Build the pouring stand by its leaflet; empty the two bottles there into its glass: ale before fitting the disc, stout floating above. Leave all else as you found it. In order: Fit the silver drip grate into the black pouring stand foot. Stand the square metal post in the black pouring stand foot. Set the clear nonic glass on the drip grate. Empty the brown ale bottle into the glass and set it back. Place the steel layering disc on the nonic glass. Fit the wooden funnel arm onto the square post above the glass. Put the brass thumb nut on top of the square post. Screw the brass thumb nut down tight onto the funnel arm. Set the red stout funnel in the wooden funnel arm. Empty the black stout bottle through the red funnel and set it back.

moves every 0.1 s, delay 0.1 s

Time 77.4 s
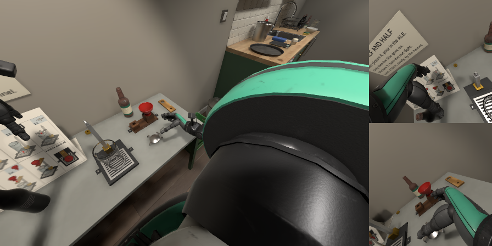C549 R476624358406533492491500600096t515489624i521604625m504604626r488605622l472603603e587580290 L381573307499600500576500436096t515512623i521394624m504394625r487393622l472396602e409570220 E450547

B516444421
R501499499500500500500 B515447425
B514452431
B513458440
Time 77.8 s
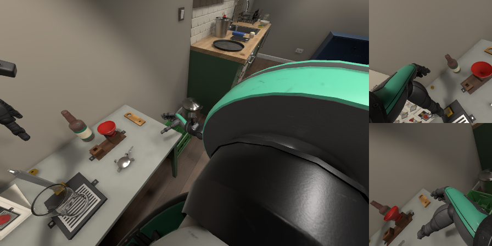C549 R476624357406533492491500600096t515489624i521604625m504604626r488605622l472603603e587580289 L380573307499600500576500436096t515512623i521394624m504394625r487393622l472396602e409569219 E450547

B511466451
B508474462
B506483475
B503492488
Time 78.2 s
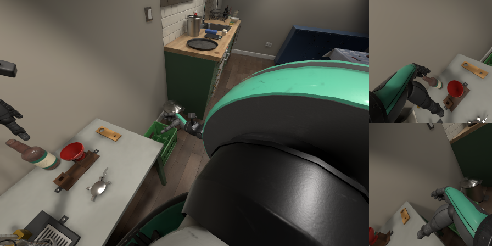C549 R476624357406533491491500600096t515489624i521604625m504604626r488605622l472603603e586580289 L380573307499600499576500436096t515512623i521394624m504394625r487393622l472396602e409569219 E450547

hold
hold
hold
hold
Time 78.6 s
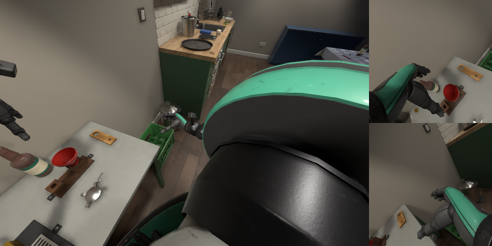C549 R476624358406533492491500600096t515489624i521604625m504604626r488605622l472603603e587580290 L380573307499600500577501436096t515512623i521394624m504394625r487393622l472396602e409570220 E450547

hold
hold
hold
hold
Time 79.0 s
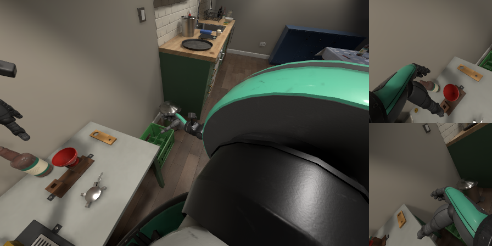C549 R476624358406533492491500600096t515489624i521604625m504604626r488605622l472603603e587580289 L380573307499600500576501436096t515512623i521394624m504394625r487393622l472396602e409570220 E450547

E505500
E522499
E550497
E582494
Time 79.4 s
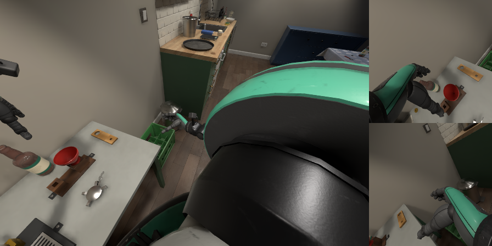C549 R479624358406533494493500600096t515489624i521604625m504604626r488605622l472603603e588580288 L382573310499600500575501434096t515512623i521394624m504394625r487393622l472396602e409570222 E451547

E613492
E639490
E657489
E666488
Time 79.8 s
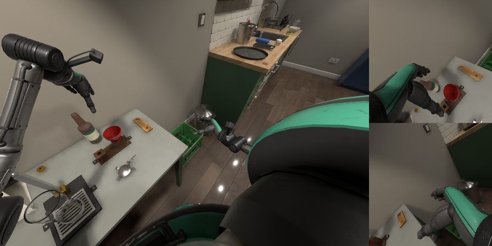C548 R521624358409533524525500597096t515489624i521604625m504604626r488605622l472603603e602580257 L413573342499600500551501414096t515512623i521394624m504394625r487393622l472396602e411570251 E469546

E666488
E657489
E639491
E613493
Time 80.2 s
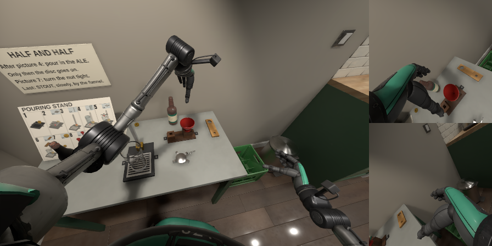C546 R603625307450533580585500553096t515489624i521604625m504604626r488605622l472603603e593581178 L515574369500600501477501403096t515512623i521394624m504394625r487393622l472396602e450571304 E513542

E581495
hold
hold
hold
